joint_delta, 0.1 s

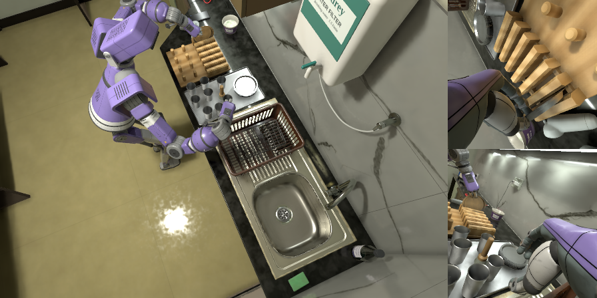R joints 42 41 26 101 92 -96 -34, 457 -332 1054, 17 40 -90, 64 65 41, 42, tips 15 18 125, 24 75 125, 7 75 125, -10 40 66. L joints 80 64 -56 121 50 -72 -37, 528 278 999, 52 56 -64, -36 83 43, 2, tips 13 -38 124, 24 -53 125, 6 -56 124, -10 -43 55. Torso joints 448. Base. Camera 203 -968 2293, 12 33 -94, 92 -39 -2

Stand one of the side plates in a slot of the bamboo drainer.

R501500500500500500500501t500500500i500500500m500500500r500500499 L500500500499500500500504t501502500i500497500m500498500r500500500
